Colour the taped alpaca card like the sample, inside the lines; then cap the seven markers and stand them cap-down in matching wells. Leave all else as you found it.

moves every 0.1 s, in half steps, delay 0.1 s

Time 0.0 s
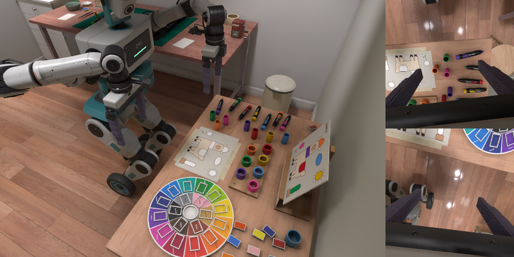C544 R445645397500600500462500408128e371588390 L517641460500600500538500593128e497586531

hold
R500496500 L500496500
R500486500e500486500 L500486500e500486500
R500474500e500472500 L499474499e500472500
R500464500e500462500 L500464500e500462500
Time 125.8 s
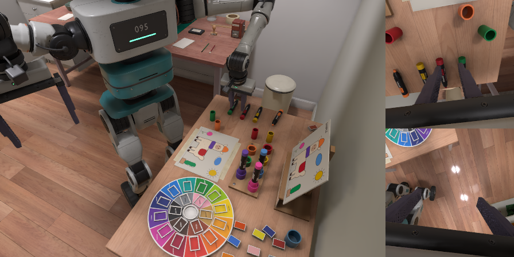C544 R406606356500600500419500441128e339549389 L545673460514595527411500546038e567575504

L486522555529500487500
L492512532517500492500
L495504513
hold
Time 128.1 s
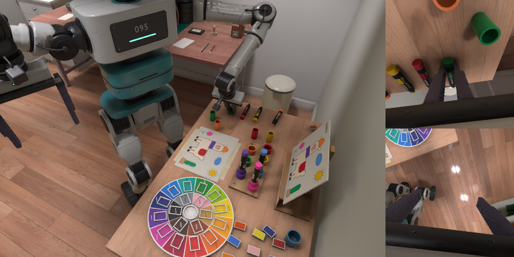C544 R406606356500600500419500441128e339549389 L542684470522588543411500546019e566586493

L510444461461516523500
L503438459454518530500
L494438462452520534500
L485440467451520538500
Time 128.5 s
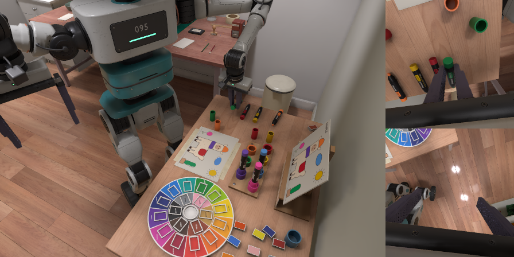C544 R406606356500600500419500441128e339549389 L544672462509599514417500556019e566580517

L475442471449522542500
L465446478449522545500
L458450485450522547500
L448454488453524549500
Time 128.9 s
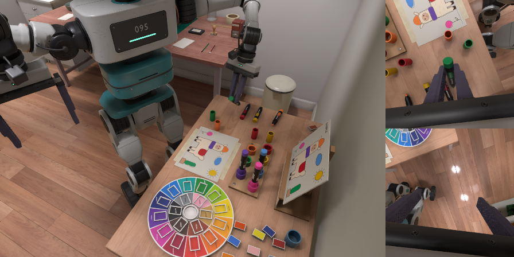C544 R406606356500600500419500441128e339549389 L539659456477595477427499568019e556583545

L439460494456524550500
L432472501459522550500e482510519
L431482505465520547500e494510503
L447498505476512533500e507502493
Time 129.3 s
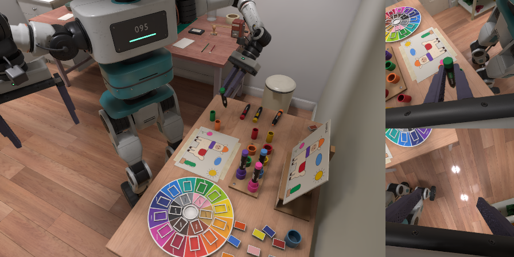C544 R406606356500600500419500441128e339549389 L526651455441567456440500580019e550585555

L469512505487508518500
L484512504
hold
L499500501500500500500
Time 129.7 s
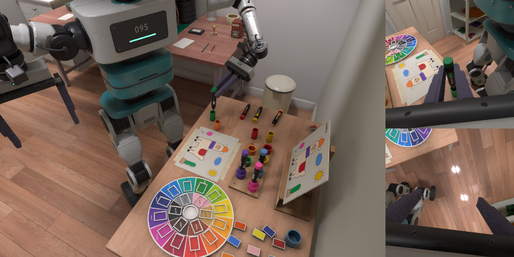C544 R406606356500600500419500441128e339549389 L518652455428550453445500584019e551585553

hold
hold
L499508499
L497518497
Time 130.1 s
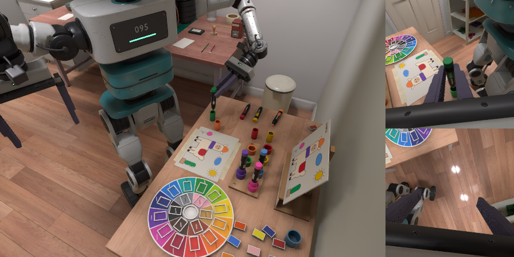C544 R406606356500600500419500441128e339549389 L518652455428550453445500584019e551585553

L497526497
L499528499
L501528501501500499500
L501528501
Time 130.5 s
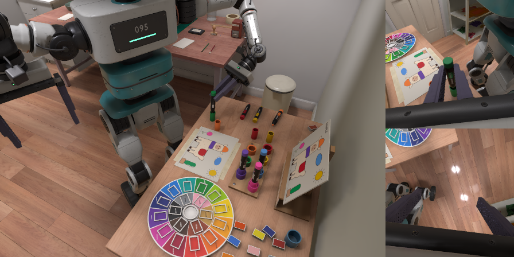C544 R406606356500600500419500441128e339549389 L518657455427550453446500584019e553585550

L500524500500500497500
L501528501
L503528503503500497500
L504528502504500496500
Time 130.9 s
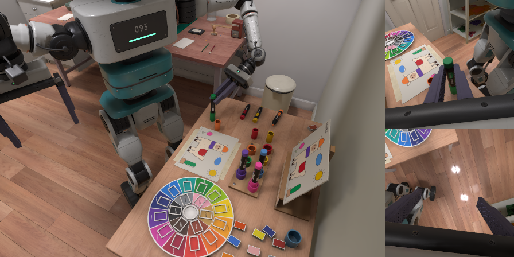C544 R406606356500600500419500441128e339549389 L518661455428550453446501584019e555585548

L503530503506500492500
L503534503
L506534503
hold
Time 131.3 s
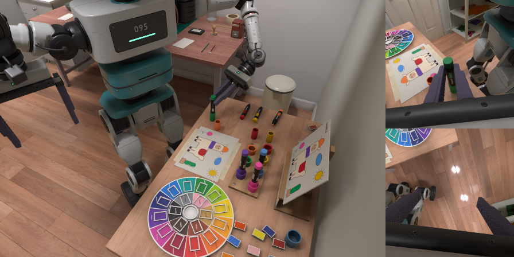C544 R405606357500600500419500441128e339549389 L518662455427550453446500584019e555585547

hold
L503522503504498493500
L501510501502498496500
L501500501503500497500
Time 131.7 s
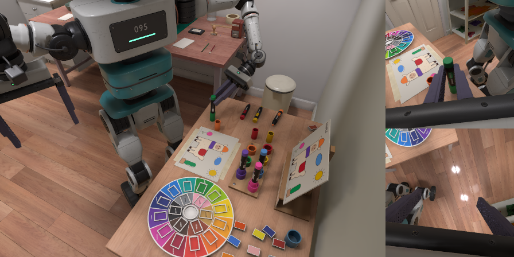C544 R406606356500600500419500441128e339549389 L518662455427550453446500584019e555586547

L500488500501500499500
L502468496
L505452487499498501500
L514440465499492501500
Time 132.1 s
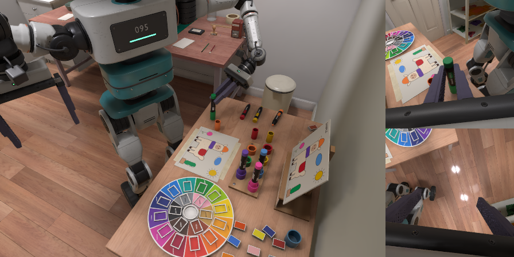C544 R406606356500600500419500441128e339549389 L518659455428551453446500584019e554585549

L524432441500486500500
L534440422500482500500
L538456409499480501500
L544472401499476501500
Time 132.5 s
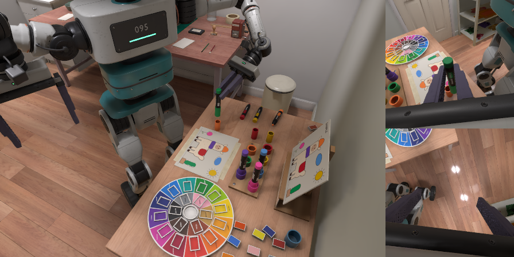C544 R406606356500600500419500441128e339549389 L523645443432551447438500579019e555584548

L544484398500476500500
L544492398500476500500
L546498397500474500500
L546508397499474499500
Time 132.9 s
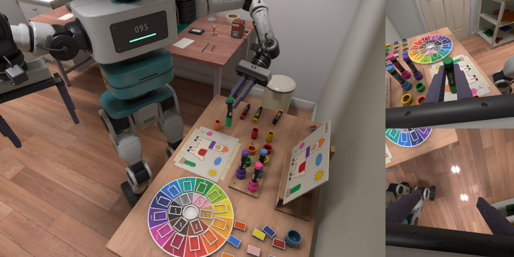C544 R406606356500600500419500441128e339549389 L532641421442550436426500567019e562583534

L544516401499476499500
L543524405500476500500e516502427
L541532412500478500500e511506430
L530536439499484499500e506512448
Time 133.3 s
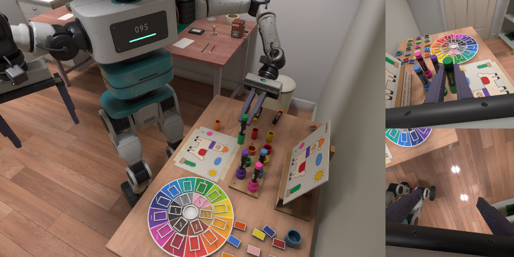C544 R406606356500600500419500441128e339549389 L542643399454550427415499553019e566583518

L518536467500490497500e502514468
L509524486
L503508497500498500500
L501502501
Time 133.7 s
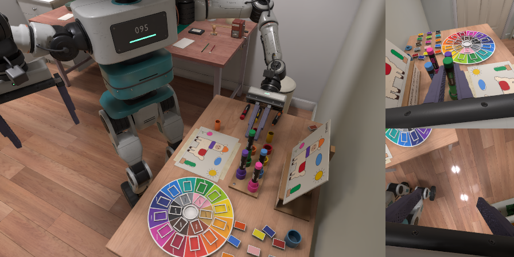C544 R406606356500600500419500441128e339550389 L546650389460550423411500546019e567586510

hold
hold
hold
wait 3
L500508500
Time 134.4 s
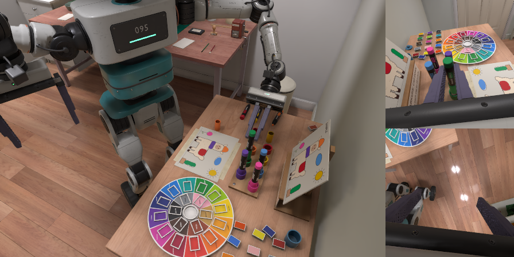C544 R406606356500600500419500441128e339549389 L546650389461550423411500546019e567586510

L500514500
L501516499
L500520500
L499524501
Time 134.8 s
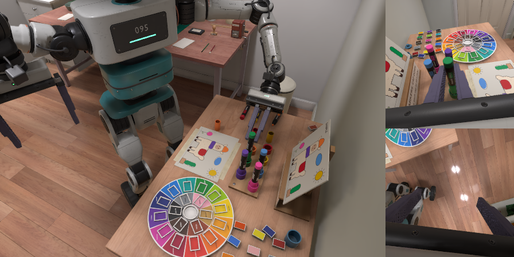C544 R406606356500600500419500441128e339549389 L547653389461550423411500546019e567588509

L501530501
L500526500500500500500
L500518500
L500510500
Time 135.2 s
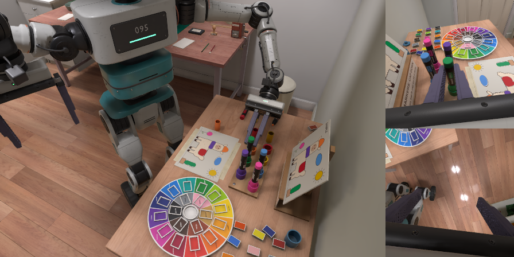C544 R406606356500600500419500441128e339549389 L546658389460550423411500546019e567592509

hold
hold
hold
L500504500500500500519
hold
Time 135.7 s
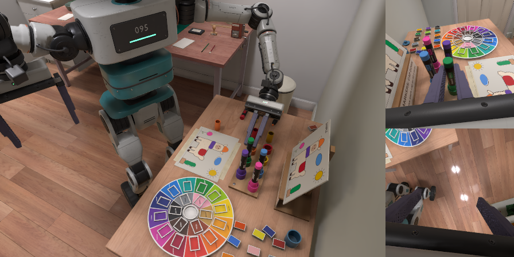C544 R406606356500600500419500441128e339549389 L546659389460549423411500546019e567592508

hold
hold
L504498510506500497500
L512498527513500493500
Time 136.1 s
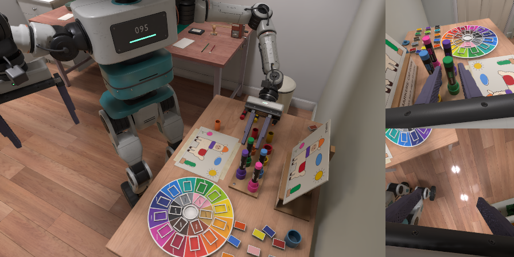C544 R406606356500600500419500441128e339549389 L547659390461551424411500546038e567591509

L518502549524500488500
L523512571539500480500e501426510
L528520586549500476500e497424508
L530526590555500473500e496438498
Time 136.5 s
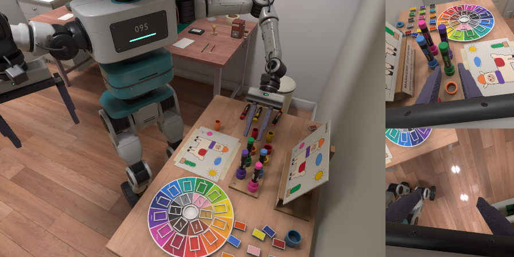C544 R406606356500600500419500441128e339549389 L551661402467570436411500546038e567581511

L531528592556500472500e496460493
L534526592558500471500e499482487
L533530593558500471500e501496477
L533530590558500471500e502506468
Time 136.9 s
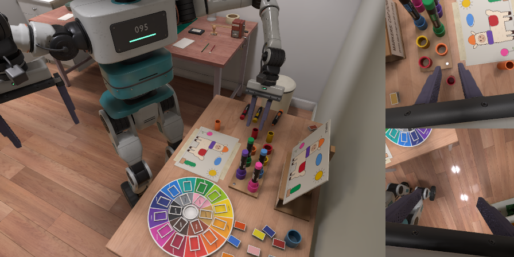C544 R406606356500600500419500441128e339549389 L559667425488596476411500545038e566572509

L530528590558502471500e501512452
L530528590558502471500e500516445
L530526590558500471500e499518443
L528524586556500472500e495518433
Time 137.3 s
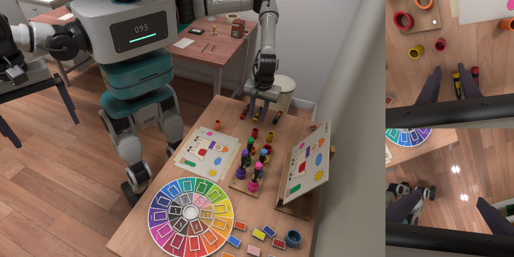C544 R406606356500600500419500441128e339549389 L564673442507599513411500546038e567574502

L523522571546500476500e495524445
L515516551535500481500e495524463
L508508531520500489500e497516476
L504504513510500496500
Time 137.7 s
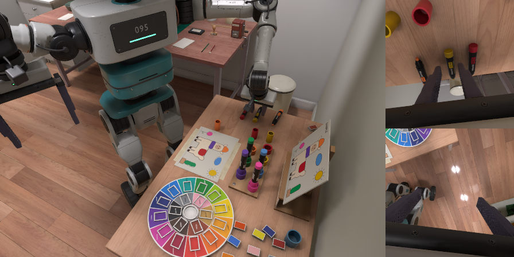C544 R406606356500600500419500441128e339549389 L569677456522588543411500545038e566579491

hold
hold
hold
L497514500
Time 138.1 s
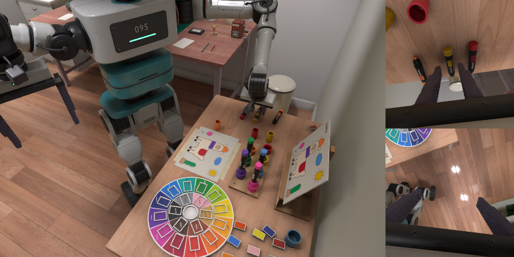C544 R406606356500600500419500441128e339549389 L569677457523586545411500545038e565580490

L497528500
L500534500
L499532499
L499524499
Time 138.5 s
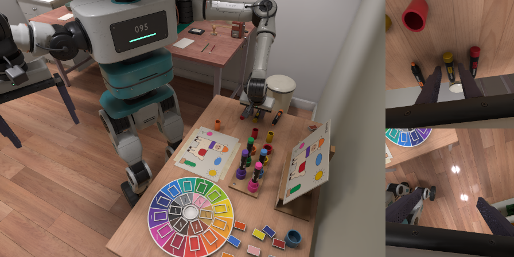C544 R406606356500600500419500441128e339549389 L569683457523586545411500545038e565582488

L500514500499500501462
L500506500
hold
hold
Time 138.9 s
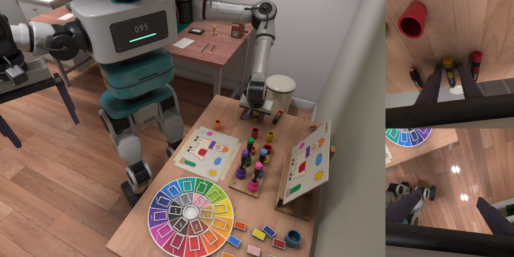C544 R406606356500600500419500441128e339549389 L569686457522587545411500545038e565584487

L500500500
hold
L500498500
L500482492491500503500
L502464479481498509500
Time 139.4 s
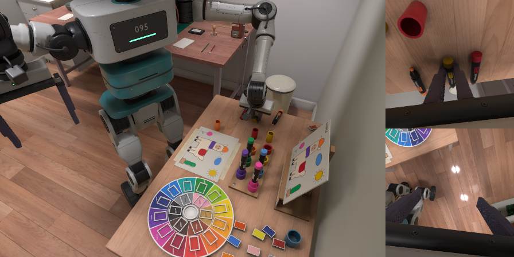C544 R406606356500600500419500441128e339549389 L569685457522587545411500545019e565584487

L505446465465496519500
L506436451451494524500
L507432444443492527500
L507432441437492529500
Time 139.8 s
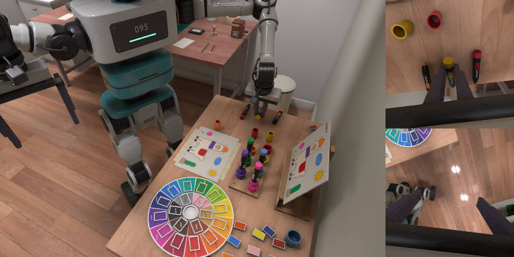C544 R406606356500600500419500441128e339549389 L570675449510597521410500543019e567579503

L509434439433492530500
L510438438430492530500
L510442438428492529500
L510446441427492527500
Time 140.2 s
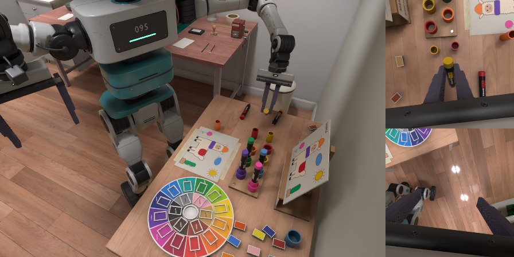C544 R406606356500600500419500441128e339549389 L572660436488595471407500537019e564580527

L510460447431492526500
L511472454437492524500
L511490462450494517500
L508508476466496510500
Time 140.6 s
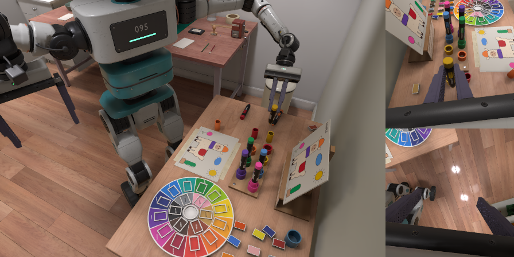C544 R406606356500600500419500441128e339549389 L574650424475564428405499532019e560585538

L502512487480498505500
L500506494493498501500
hold
hold
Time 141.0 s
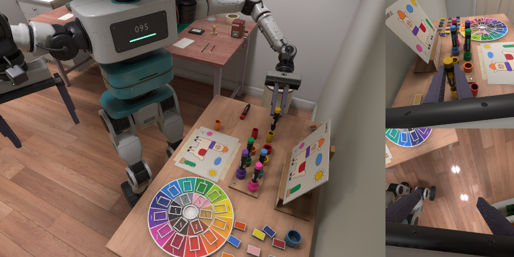C544 R406606356500600500419500441128e339549389 L576652421475550417404500529019e560587537

hold
hold
L499508501
L499516501499500501500
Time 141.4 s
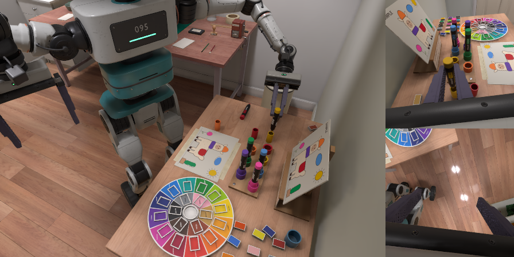C544 R406606356500600500419500441128e339549389 L575652420475550417404500529019e560587537

L500524500
L501530499
L500530500503500500500
L499526501504500499500
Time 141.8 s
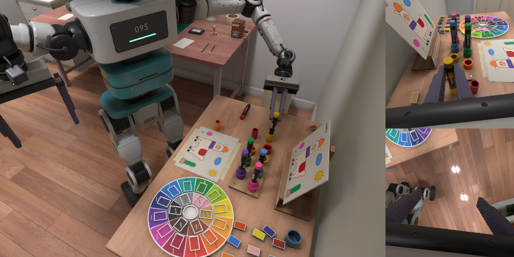C544 R406606356500600500419500441128e339549389 L575658420474550417404499529019e561589535

L500526503
L501534504
L501542504507500499500
L501544504511500498500
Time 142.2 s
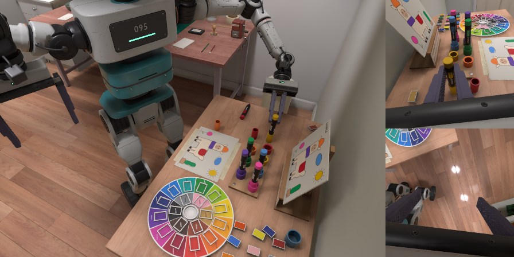C544 R406606356500600500419500441128e339549389 L575662420474550417404500529019e562591533

L501542507513500496500
L503548509513500496500
hold
L501550510
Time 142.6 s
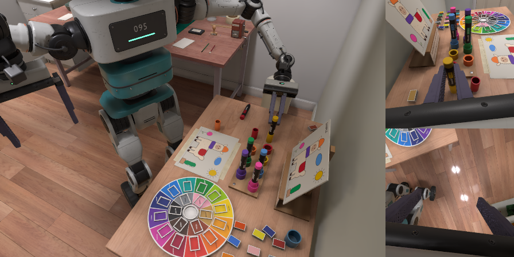C544 R405606357500600500419500441128e339549389 L575662420474551418405500530019e562591532

hold
hold
L501534507508500500500
L500518506504500502500
L498504504501500501500
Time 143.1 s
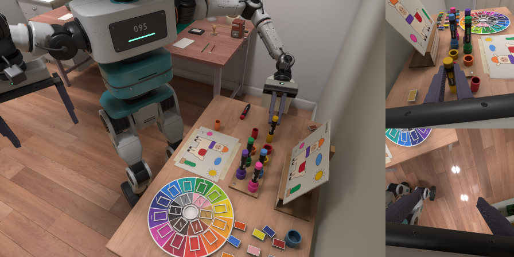C544 R405606357500600500419500441128e339549389 L575662420474550417405500530019e562591533

L497492500
L495476491501502501500
L489462477
L480456456499506499500
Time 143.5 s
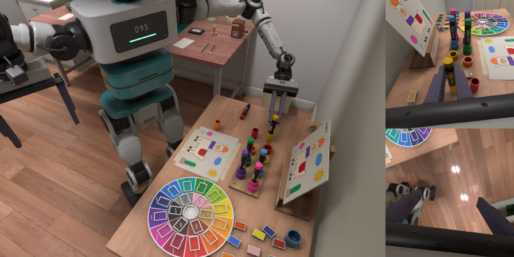C544 R406606356500600500419500441128e339549389 L575660420473550418405499530019e562590534

L472452435499512499500
L467456424500514500500
L466464420500512500500e518494434
L464476421499512499500e515492431
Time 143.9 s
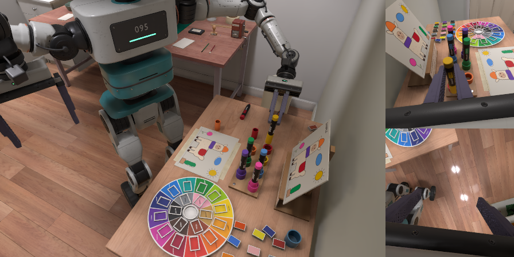C544 R406606356500600500419500441128e339549389 L569650407468550420407500537019e564589526

L466492425499512499500
L476510445500508500500
L490522471500504500500
L496518490
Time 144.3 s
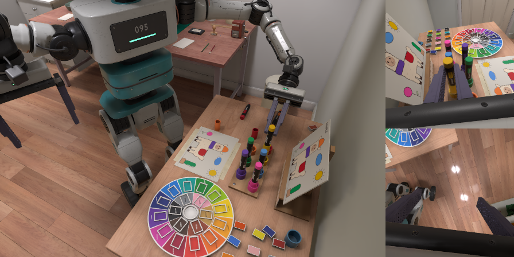C544 R406606356500600500419500441128e339549389 L562648391461550423411500545019e567589511

hold
hold
hold
L500506500
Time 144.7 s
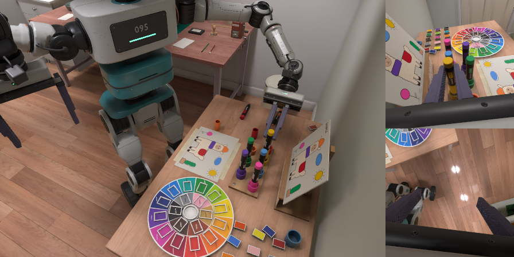C544 R406606356500600500419500441128e339549389 L562650390461550423411500546019e567591509

L500512500
L500518500
L500520500
L500524500
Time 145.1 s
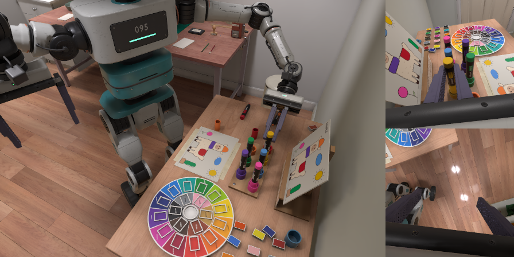C544 R406606356500600500419500441128e339549389 L562653390461550423411500546019e567592509

L500528500
L500526500
L500518500
L500508500
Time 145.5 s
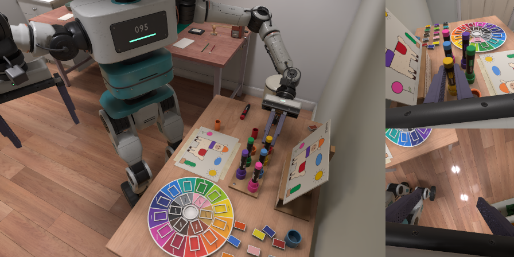C544 R406606356500600500419500441128e339549389 L562659390461550423411500546019e566595507

hold
hold
L500502500500500500519
hold
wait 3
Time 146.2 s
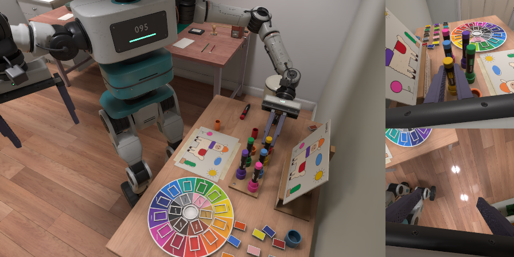C544 R406606356500600500419500441128e339549389 L562659390461550423411500546023e566596507

hold
L504500507505496506500
L511498523514490515500
L520500542523480528500
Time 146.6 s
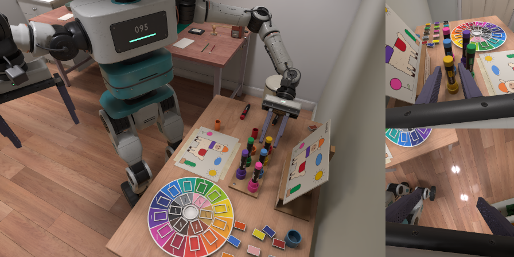C544 R406606356500600500419500441128e339549389 L562659391461551424410496544038e566595507

L528504556534468542500
L531510565539460551500
L533514565544456552500e501470524
L531516565544454552500e499470523
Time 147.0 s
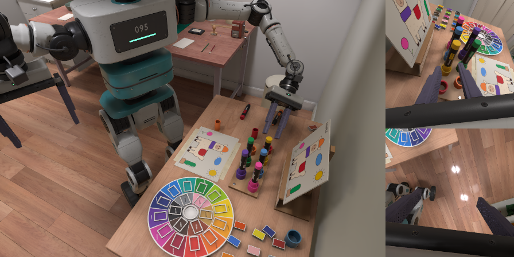C544 R406606356500600500419500441128e339549389 L569661404462558428410458514038e566590514

L531516562544452552500e498474521
L529518563544450549500
L532518563545448548500
L531518562544448547500
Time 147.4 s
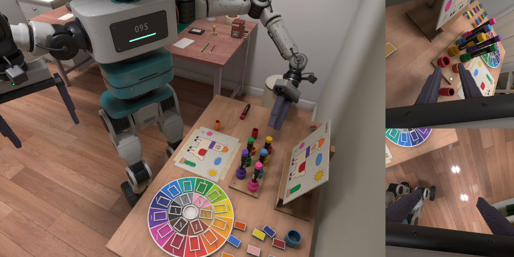C544 R406606356500600500419500441128e339549389 L575664418464566434437431465038e566584519

L531518562542446545500e494498520
L529518563541442544500e495504527
L529520563541440544500e492502527
L531518562541440541500e495502518
